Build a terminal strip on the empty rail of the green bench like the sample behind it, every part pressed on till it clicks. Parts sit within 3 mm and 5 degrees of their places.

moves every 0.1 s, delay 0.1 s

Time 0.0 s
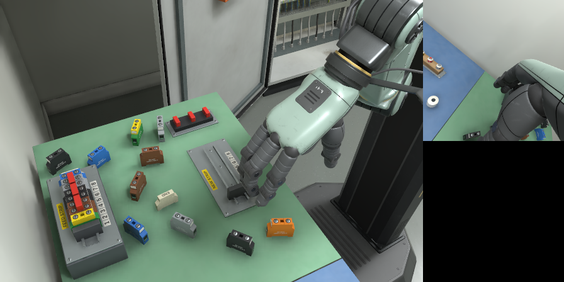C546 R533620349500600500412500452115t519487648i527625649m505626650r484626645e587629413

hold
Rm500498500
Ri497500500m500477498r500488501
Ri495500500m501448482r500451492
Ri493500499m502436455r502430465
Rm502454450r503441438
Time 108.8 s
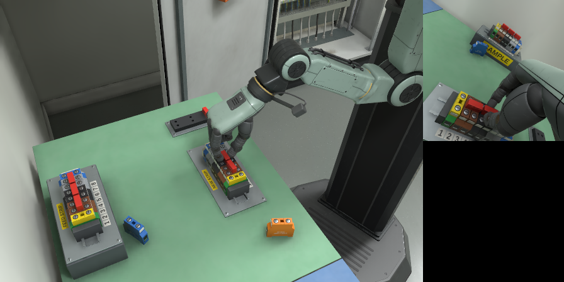C546 R509676413492600496405492470001t519543648i523573651m508554576r487551567e617654451

Rt500491501i498507500m500498508r500497507
Rt500494501i498504500m500498509r500497508
Ri499500500m500498505r500499507
Rm500499504r500500505
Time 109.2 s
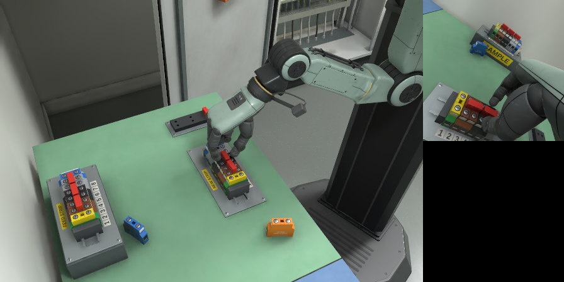C546 R509676413492600496405492470011t519535648i521579650m508552584r487548575e617654451

Rm499500503
R500501500m499501504r500500502
R500501500500499500500
R500499500501495500500m500501502
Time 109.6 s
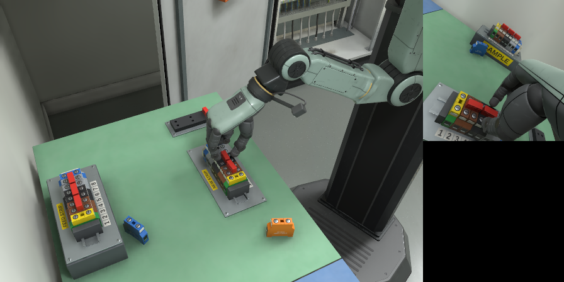C546 R509676413492600496405492470011t519535649i521578650m508552587r487548579e618654451

R499497500501492500500
R499498500500494500500
hold
hold
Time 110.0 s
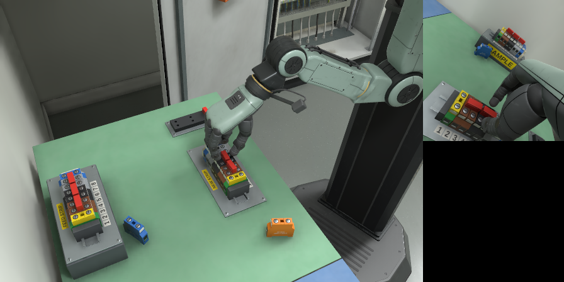C546 R509676413493600497408492462011t519535649i521578650m508552589r487548579e616654451

hold
Rt500503500i500497500
Rt500505500i500496500
Ri500496500
Rt500504500i500496500
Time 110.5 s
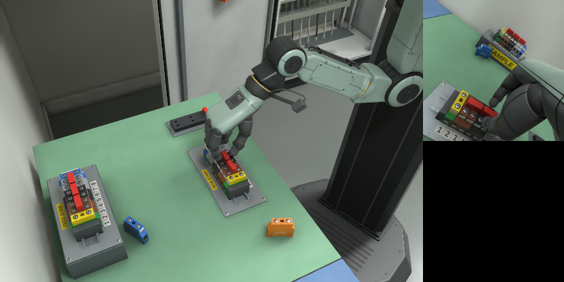C546 R509676413493600496408492462006t519538649i521575650m508552589r487548579e616654451

Rt500504500i500496500
Rt500504500i500496500
Rt500504500i501495500
Rt500500499i500499500
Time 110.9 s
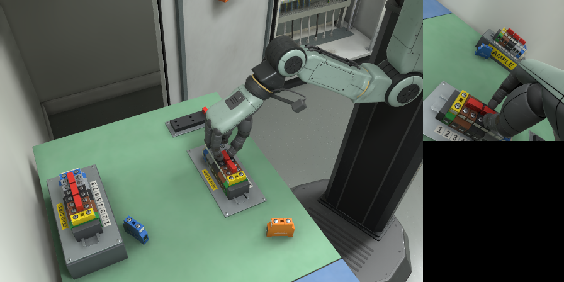C546 R509676413493600496408492462001t519542649i521571650m508552589r487548579e616654451

Rt501512496i502488496m500500498r500500499
Rt503525490i504476489m500500496r500500496
Rt504533485i506468484
Rm500500496r500500496
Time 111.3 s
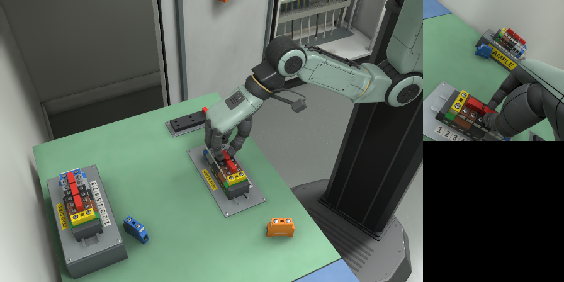C546 R509676413493600496408492462000t519543648i522569650m508553587r487549578e616654451

Rt505532486m500500496r500500497
Rm500500496r500500497
Rm500500496r500501497
hold
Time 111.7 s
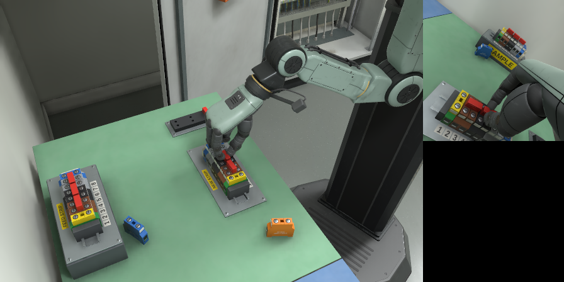C546 R509676413493600496408492462000t519544648i523568650m508553582r487549573e616654451

Rm500500496r500501497
R500505500500503500500
R500512500499509500500t505532486m500501497r500501497
R500518500499510499500
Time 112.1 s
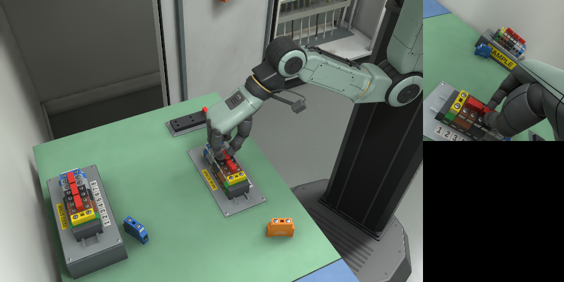C546 R509676413492600496406491466000t519544648i523568649m508553578r487550570e617654451

R500524500500506499500
R500527500t505531486r500501499
R499527500
R499521500
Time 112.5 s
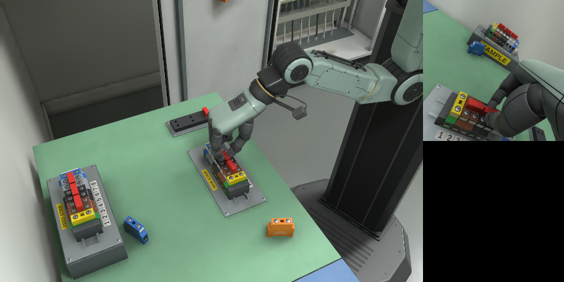C546 R509677413490599495404489473000t517545647i523568649m508554576r487551568e619654452

R499510500
R499502500
R499498500
R500496500
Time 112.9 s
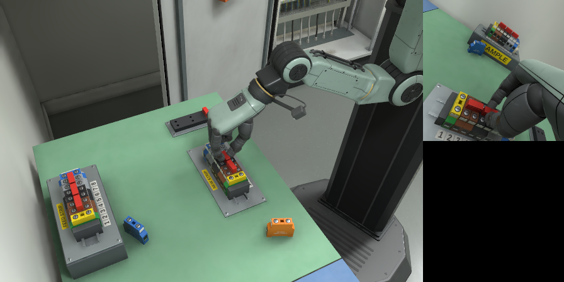C546 R509677413492600496404491473000t517544647i523568649m508554576r487551567e618654452

R500496501
hold
R500496500
hold
R500497500t503517495i502484494
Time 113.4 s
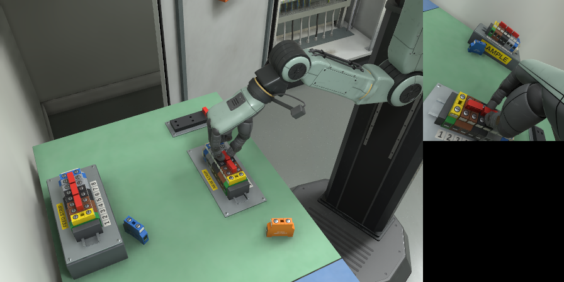C546 R509677413492600496404492473000t518544647i523568649m508554576r487551567e618654451

R500498500t500501500i500499500
Rt500500499i500501500
Rt500500499
R500498501t500500499i500500499
R500497501i500501500
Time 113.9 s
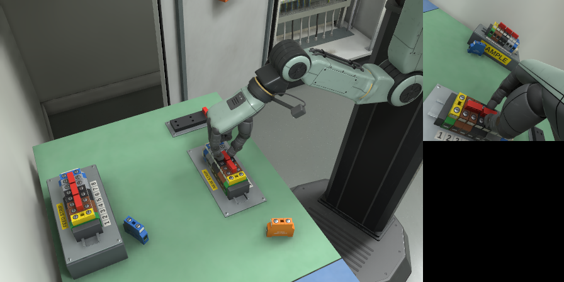C546 R509676413492600496404491473001t517542648i523570650m508554576r487551567e617654451

R500494500t501496500i500505500m500500501r500500501
R501489500t502494501i499506501m500501504r500498506
R499489505i498505500m500500506r500499506
R497494515500499500500t501497501i498503500m500498508r500499506
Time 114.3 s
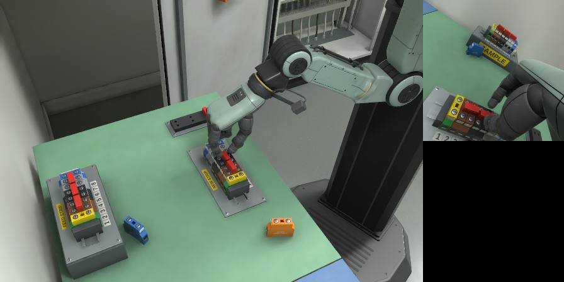C546 R509673413492600496404491473006t518539647i523574650m508554578r487551569e616654451

R494500528500498499500m500499505r500499506
R491505540500497499500r500499505
R489508546500497500500m500500503r500499504
R489510547501497500500m500500503
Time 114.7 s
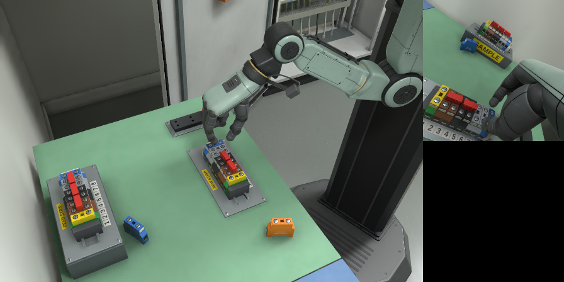C546 R507672425493600496405492470010t519535648i521577650m508553585r487549578e615654450

R490511547501497500500
R490512548501497500500m500500502
R490512548501498500500m500500502
R489511547501498500500
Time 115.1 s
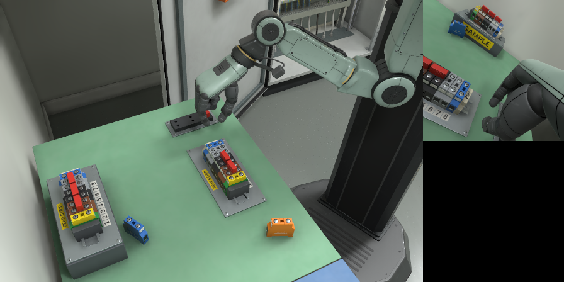C546 R502677446493600495407492465010t519535648i521577650m508553588r487548579e612654451

R491510541502497500500
R493509530
R496506517
R499502507
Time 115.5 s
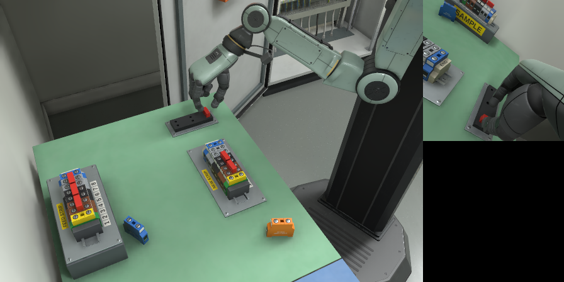C546 R498682464493600496408492462010t519535648i521577650m508553589r487548579e605654454

hold
R500500499
hold
hold
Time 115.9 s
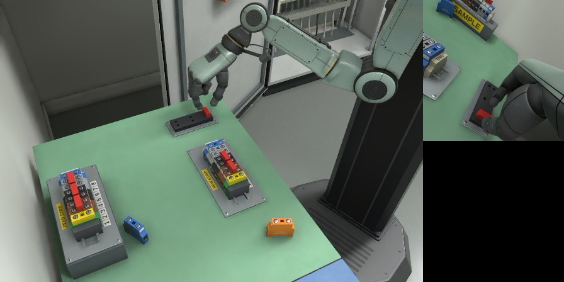C546 R498682465493600497408492462010t519535648i521577650m508553589r487548579e604654454

R500506500
R500512500500499500500
R500511499
R500508500t501501500
